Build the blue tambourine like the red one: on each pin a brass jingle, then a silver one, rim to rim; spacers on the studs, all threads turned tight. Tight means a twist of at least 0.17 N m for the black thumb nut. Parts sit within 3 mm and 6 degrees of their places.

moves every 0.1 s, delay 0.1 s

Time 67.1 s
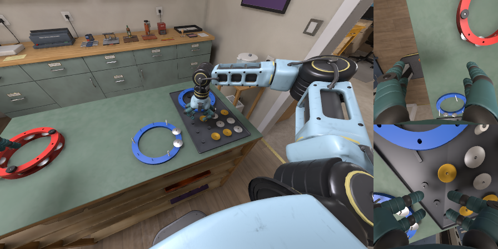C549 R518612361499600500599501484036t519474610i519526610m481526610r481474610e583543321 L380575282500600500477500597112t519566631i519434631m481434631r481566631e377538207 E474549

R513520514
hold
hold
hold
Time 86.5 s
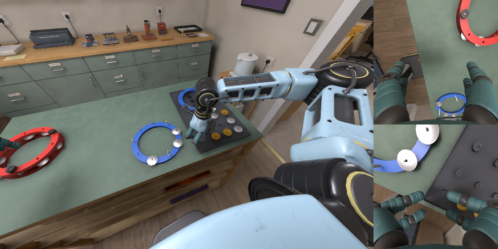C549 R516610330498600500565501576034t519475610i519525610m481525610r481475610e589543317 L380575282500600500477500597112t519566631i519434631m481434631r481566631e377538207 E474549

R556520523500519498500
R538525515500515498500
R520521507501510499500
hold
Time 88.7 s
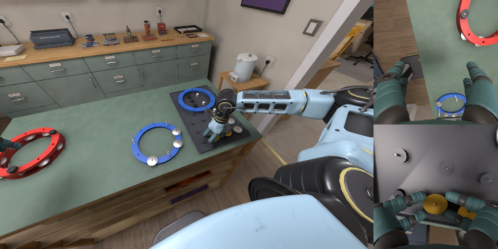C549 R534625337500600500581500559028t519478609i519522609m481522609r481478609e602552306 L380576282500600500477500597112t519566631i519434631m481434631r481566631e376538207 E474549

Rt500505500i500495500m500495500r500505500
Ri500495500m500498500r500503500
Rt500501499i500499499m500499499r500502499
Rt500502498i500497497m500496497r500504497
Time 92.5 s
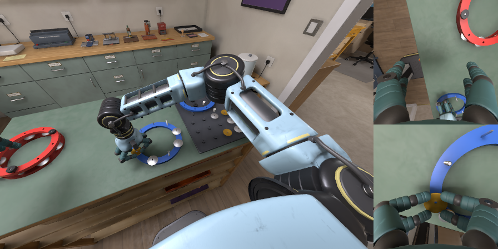C549 R449616314500600500572500569014t519485608i519515608m481515608r481485608e523542324 L380575282500600500477500597112t519566631i519434631m481434631r481566631e377538207 E474549

R501506500
R501507500
R501507500
R502507499
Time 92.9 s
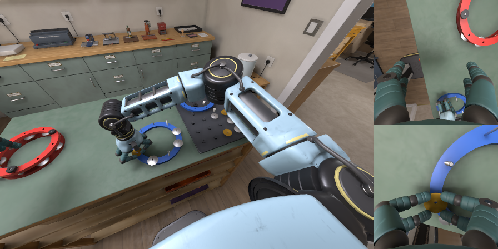C549 R449618314500600500572500569014t519485608i519515608m481515608r481485608e523543324 L380575282500600500477500597112t519566631i519434631m481434631r481566631e377538207 E474549

R502507499
R502508499
R501508499
R501508500
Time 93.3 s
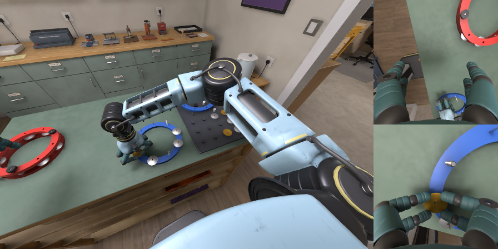C549 R449621314500600500572500569014t519485608i519515608m481515608r481485608e522545324 L380575282500600500477500597112t519566631i519434631m481434631r481566631e377538207 E474549

R501507500
R501507500
hold
hold
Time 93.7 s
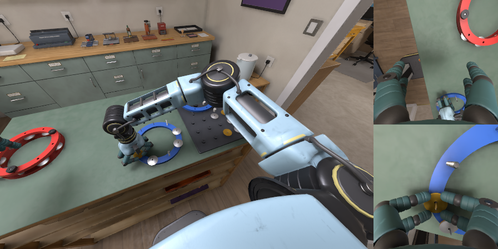C549 R449623314500600500572500569014t519485608i519515608m481515608r481485608e522546324 L380575282500600500477500597112t519566631i519434631m481434631r481566631e377538207 E474549

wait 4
R502499499
hold
R502499500
hold
hold
hold
R502498499t500499500i500500499m500500499r500500499
R502496499t500493501i500506501m500506501r500494501
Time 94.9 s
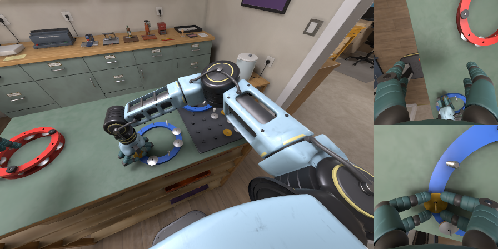C549 R449623314500600500572500569014t519485608i519515608m481515608r481485608e522546324 L380575282500600500477500597112t519566631i519434631m481434631r481566631e377538207 E474549

R502494499t500489502i500510502m500510502r500490502
R501489499i500511502m500511503r500490502
R501483500i500507502m500507502
R501476500i500503501
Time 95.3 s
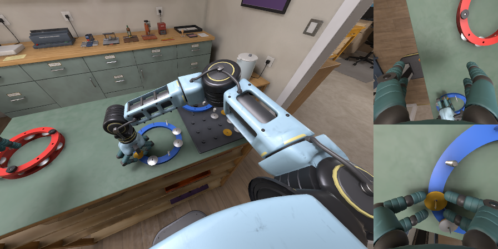C549 R449622314500600500572500569030t519476610i519522609m481523609r481477609e523545324 L380575282500600500477500597112t519566631i519434631m481434631r481566631e377538207 E474549

R505471502
R521471512500503500500
R540474525500505500500
R557483537500507500500
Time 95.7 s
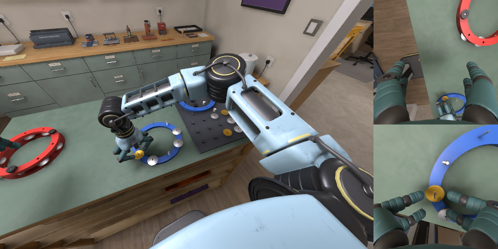C549 R452613316499600500573500568035t519474610i519525610m481526610r481475610e529540326 L380575282500600500477500597112t519566631i519434631m481434631r481566631e377538207 E474549

R567490543500508500500
R571496546500509499500e568495508
R572499546500509499500
R572500546500509499500
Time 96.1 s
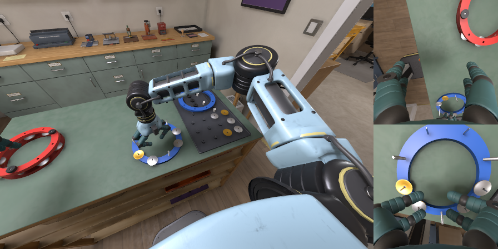C549 R469610327499600501578501563035t519474610i519525610m481526610r481475610e544539329 L380575282500600500477500597112t519566631i519434631m481434631r481566631e377538207 E474549

R573500546500509499500
R573501546500509499500
R574501547500509499500
R573501547500508499500e553507484
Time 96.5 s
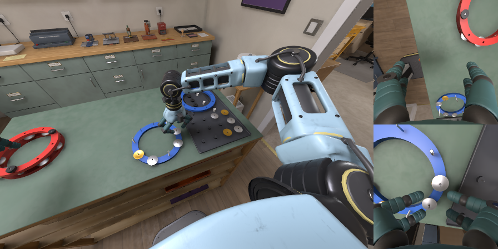C549 R491609341499600500584501555035t519474610i519525610m481526610r481475610e565539327 L380575281500600500477500597112t519566631i519434631m481434631r481566631e377538207 E474549

R573500547500508499500e546506483
R573500546500508499500
R573501546500509499500
R572506546500509499500
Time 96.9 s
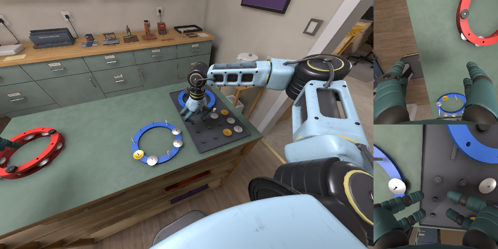C549 R513609356499600500588501547035t519474610i519525610m481526610r481475610e581542322 L380575281500600500477500597112t519566631i519434631m481434631r481566631e377538207 E474549

R569512544500509499500
R554520534500507499500
R537524522501506499500
R519520511
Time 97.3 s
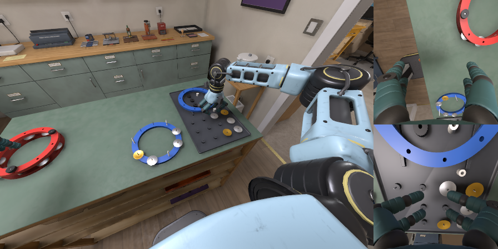C549 R535613370499600499593501538035t519474610i519525610m481526610r481475610e590546317 L380575282500600500477500597112t519566631i519434631m481434631r481566631e376538207 E474549

R509512504
hold
hold
hold
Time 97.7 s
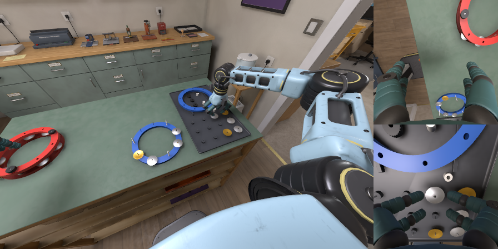C549 R538617372500600500593500536035t519474610i519525610m481526610r481475610e590547317 L380575282500600500477500597112t519566631i519434631m481434631r481566631e377538207 E474549

hold
hold
hold
R499499499
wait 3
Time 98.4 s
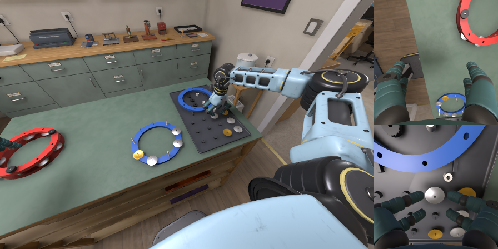C549 R538617372500600500593500536035t519474610i519525610m481526610r481475610e590547317 L380575282500600500477500597112t519566631i519434631m481434631r481566631e376538207 E474549

R499508498
R499516497
R499522497
R500521498
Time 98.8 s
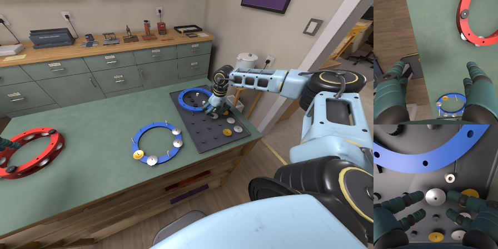C549 R538620372500600500593500536035t519474610i519525610m481526610r481475610e590548317 L380575282500600500477500597112t519566631i519434631m481434631r481566631e376538207 E474549

R500514499
hold
hold
hold
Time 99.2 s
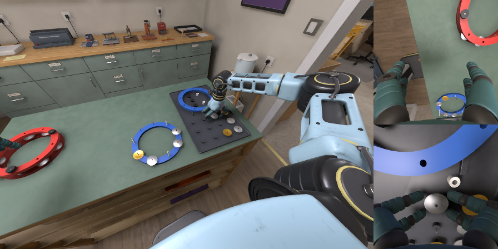C549 R537625372500600500593500536035t519474610i519525610m481526610r481475610e589549318 L380575281500600500477500597112t519566631i519434631m481434631r481566631e376538207 E474549

hold
Rt500504499i500497499m500496499r500504500
hold
Rr500504499
Rt500506499i500494499m500494499r500506499
Rt500505500
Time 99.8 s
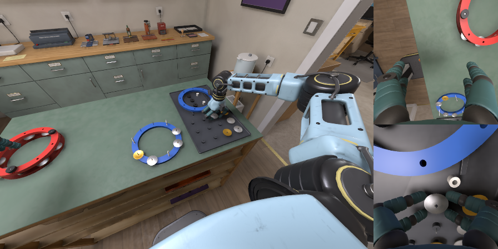C549 R537625372500600500593500536029t519478609i519523610m481523609r481478610e589549318 L380575281500600500477500597112t519566631i519434631m481434631r481566631e376538207 E474549

Rt500505500i500495500m500495500r500505500
Rt500500499i500499499m500499499r500501499
Rt500501498i500497498m500497498r500503498
hold
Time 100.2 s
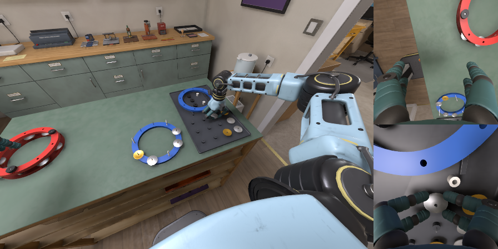C549 R537625372500600500593500536021t519482609i519519609m481519609r481482609e589549318 L380575282500600500477500597112t519566631i519434631m481434631r481566631e377538207 E474549

R500497499t500503499i500496498m500496498r500504498e498496501
R500493499t500502500r500503499
R500488499
R501483499t500502500i500497499m500497499r500503499
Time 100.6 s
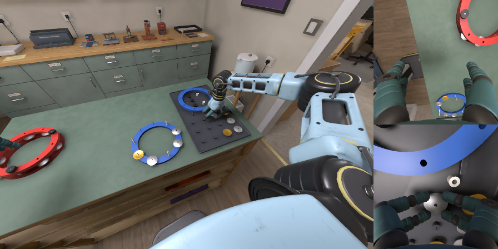C549 R537624372500600500593500536016t519484607i519517608m481516607r481484607e589549318 L380575282500600500477500597112t519566631i519434631m481434631r481566631e376538207 E474549

R501477499i500496499
R492471493500498500500m500497499r500504499
R476465483499496500500t500503499m500496499
R457467471500494500500
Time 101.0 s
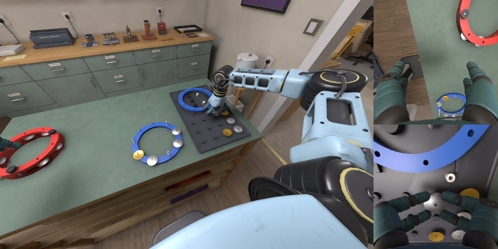C549 R536617371500600500593500536015t519484608i519516608m481516608r481485608e590546317 L380575281500600500477500597112t519566631i519434631m481434631r481566631e376538207 E474549

R442477461500492500500i500496498r500504498e479485511
R434488455500491500500
R431496452499491500500
R430499450499491500500
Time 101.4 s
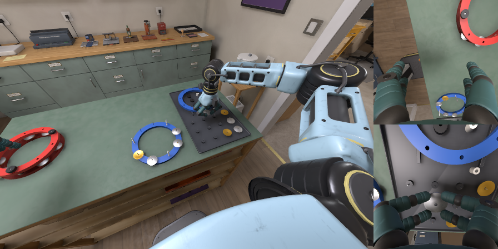C549 R519610360500600501590500544015t519484608i519516608m481516608r481485608e583542321 L380575282500600500477500597112t519566631i519434631m481434631r481566631e377538207 E474549

R429500450499492500500
R428500450500492501500
R428500450500491501500e440493515
R428500450499491501500e437492511
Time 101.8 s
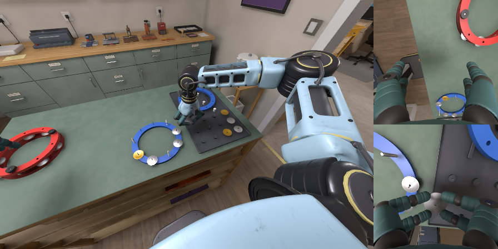C549 R500609347501600501586499551015t519484608i519516608m481516608r481485608e572540325 L380575282500600500477500597112t519566631i519434631m481434631r481566631e377538207 E474549

R428500450499491501500
R428500450499492501500
R428500450500491501500
R429503450500491501500
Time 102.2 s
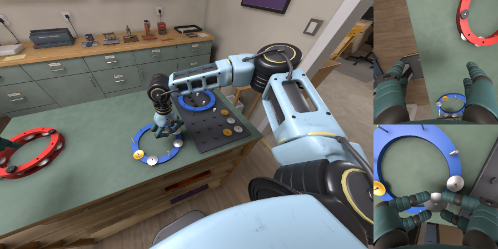C549 R474609331501600500580499560015t519484608i519516608m481516608r481485608e546538329 L380575281500600500477500597112t519566631i519434631m481434631r481566631e377538207 E474549

R429508451500491501500
R440514457499492501500
R458520469499494502500
R477519482500496502500
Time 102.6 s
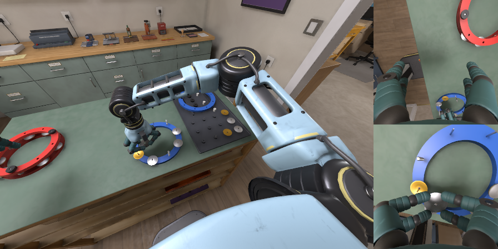C549 R455611318501600500575499566015t519484608i519516608m481516608r481485608e529540326 L380575281500600500477500597112t519566631i519434631m481434631r481566631e377538207 E474549

R490514492
R497507497
hold
hold
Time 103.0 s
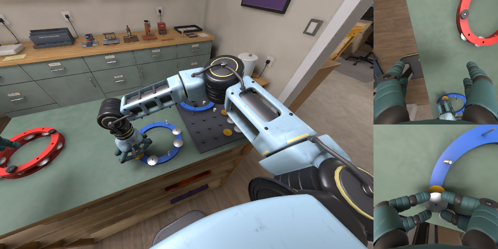C549 R449616314500600500572500569015t519484608i519516608m481516608r481485608e523543324 L380575282500600500477500597112t519566631i519434631m481434631r481566631e377538207 E474549

hold
hold
hold
R502499500
R503499501
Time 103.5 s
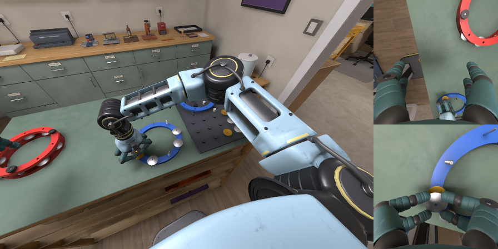C549 R449617314500600500572500569015t519484608i519516608m481516608r481485608e523543324 L380575282500600500477500597112t519566631i519434631m481434631r481566631e377538207 E474549

hold
hold
hold
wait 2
R501501500
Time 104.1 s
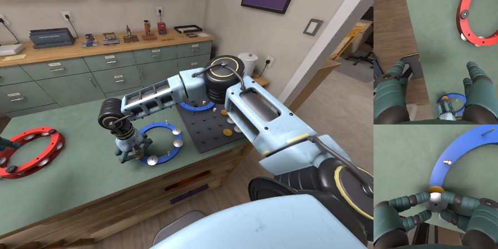C549 R449616314500600500572500569015t519484608i519516608m481516608r481485608e523543324 L380575282500600500477500597112t519566631i519434631m481434631r481566631e377538207 E474549

R501502500
R501505500
R501506499
R501507499
R501507499
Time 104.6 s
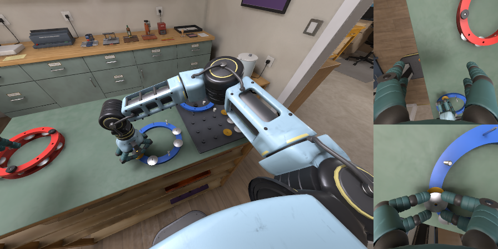C549 R449618314500600500572500569015t519484608i519516608m481516608r481485608e523544324 L380575282500600500477500597112t519566631i519434631m481434631r481566631e377538207 E474549

R501507499
R501507499
R502507499
R502507500
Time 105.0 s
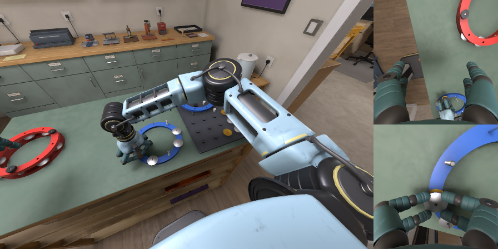C549 R449620314500600500572500569015t519484608i519516608m481516608r481485608e523545324 L380575282500600500477500597112t519566631i519434631m481434631r481566631e377538207 E474549

R502507500
R501505500
R501503499
hold
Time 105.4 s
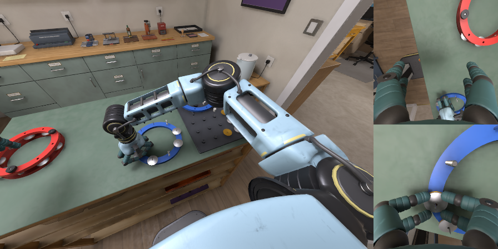C549 R449622314500600500572500569015t519484608i519516608m481516608r481485608e523546324 L380575282500600500477500597112t519566631i519434631m481434631r481566631e377538207 E474549

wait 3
Rt500502499i500497498r500503498
R501499500t500498500i500501500m500501500r500498500
R501497500t500492501i500507501m500508501r500492501
R501495500t500490502i500510502m500510502r500489502e499495499
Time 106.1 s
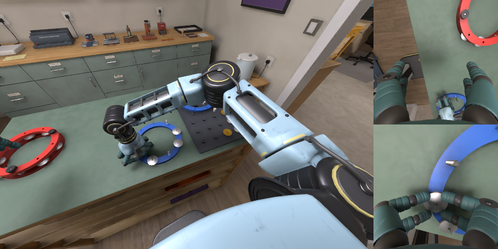C549 R449623314500600500572500569015t519484608i519516608m481516608r481485608e522546324 L380575282500600500477500597112t519566631i519434631m481434631r481566631e377538207 E474549

R502489500t500491502m500510502
R502483499t500496501m500505501
R502475499
R505471500500502500500
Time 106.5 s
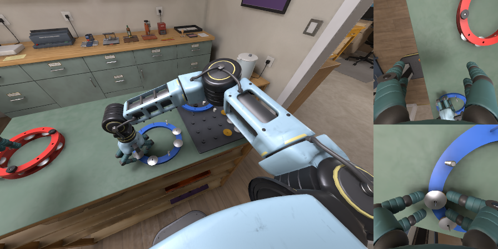C549 R449619314500600500572500569034t519474610i519525610m481525610r481475610e523543324 L380575282500600500477500597112t519566631i519434631m481434631r481566631e377538207 E474549

R523471507500509500500
R545476513499517500500
R565484519500524500500
R576492522500527500500
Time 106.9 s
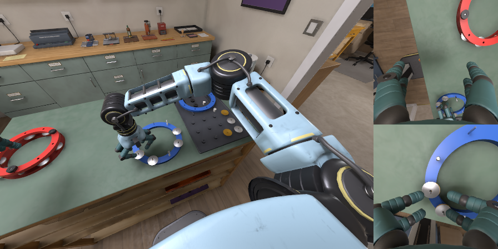C549 R454612316499600500577500564035t519474610i519525610m481525610r481474610e529539326 L380576282500600500477500597112t519566631i519434631m481434631r481566631e377538207 E474549

R581497523500528499500e575491506
R581499523499529499500
R582500522499529499500
R581500522499529499500
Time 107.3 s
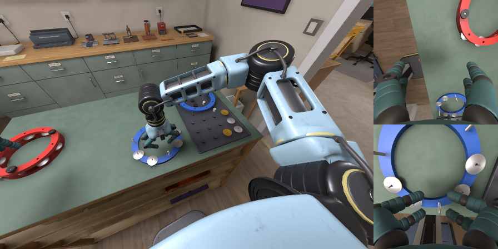C549 R477610323499600501592501539035t519474610i519526610m481525610r481474610e552536328 L380575281500600500477500597112t519566631i519434631m481434631r481566631e377538207 E474549

R582500522499529499500
R582500522499529499500
R582501523500529499500
R582501523500529499500e570520460
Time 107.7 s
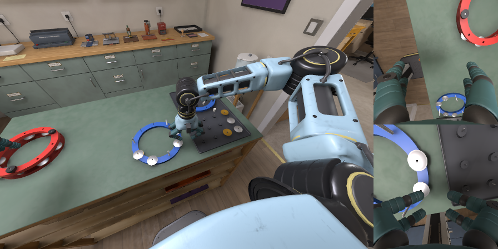C549 R505609331499600500600501505035t519474610i519526610m481525610r481474610e584540320 L380575281500600500477500597112t519566631i519434631m481434631r481566631e377538207 E474549

R581501523500529499500
R581501522500529499500
R580506521499529498500
R576513520500528498500
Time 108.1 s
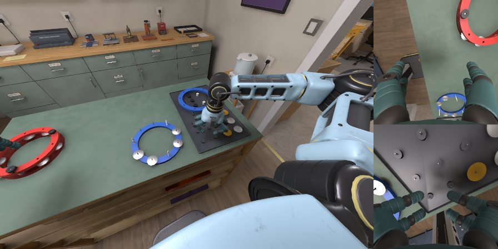C549 R527610337498600500597502478035t519474610i519526610m481525610r481474610e599546309 L380575282500600500477500597112t519566631i519434631m481434631r481566631e376538207 E474549

R559521515500524498500
R540525510500519498500
R521520505
R510512502500506499500
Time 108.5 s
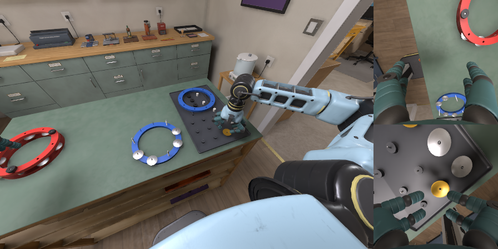C549 R547616343499600500587501451035t519474610i519526610m481525610r481474610e609554296 L380575282500600500477500597112t519566631i519434631m481434631r481566631e376538207 E474549

hold
hold
hold
hold
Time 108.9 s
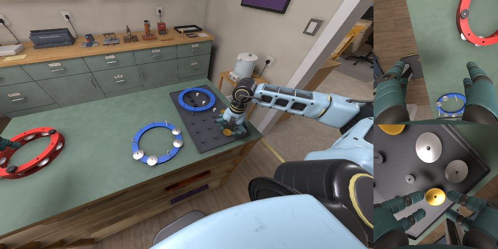C549 R549618343500600500585500448035t519474610i519526610m481525610r481474610e609555296 L380575282500600500477500597112t519566631i519434631m481434631r481566631e376538207 E474549

R500500499
hold
R499500499
R499500499
R499500499
hold
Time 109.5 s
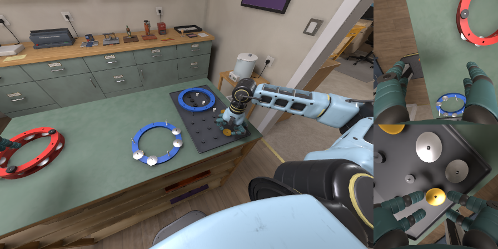C549 R549618343500600500585500448035t519474610i519526610m481525610r481474610e609555296 L380575282500600500477500597112t519566631i519434631m481434631r481566631e376538207 E474549

hold
R500506499
R500513499
R500517498
R500517499
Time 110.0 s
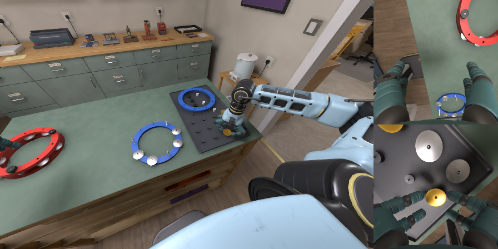C549 R549619343500600500585500448035t519474610i519526610m481525610r481474610e609555297 L380575282500600500477500597112t519566631i519434631m481434631r481566631e376538207 E474549

R500511499
R500506499
hold
hold
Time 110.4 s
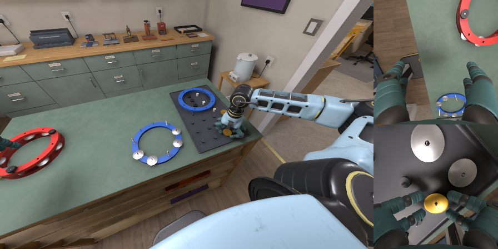C549 R549624343500600500585500448035t519474610i519526610m481525610r481474610e609555297 L380575282500600500477500597112t519566631i519434631m481434631r481566631e376538207 E474549

hold
Rt500504499i500497499m500496499r500504499
hold
Ri500497499
Rt500505499i500494499m500495499r500506499
Rt500505500m500495500
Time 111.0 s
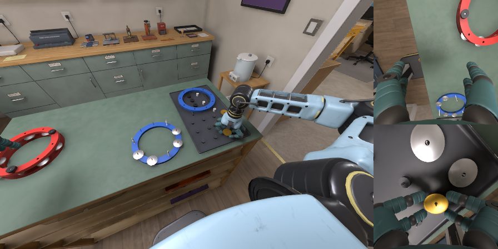C549 R549624343500600500585500448029t519478609i519523609m481522609r481478609e609555297 L380575282500600500477500597112t519566631i519434631m481434631r481566631e376538207 E474549

Rt500505500i500495500m500495500r500505500
Rt500499500i500499500m500501500
Rt500501499i500498499m500498499r500502499
Rt500502498i500496497m500497497r500503497
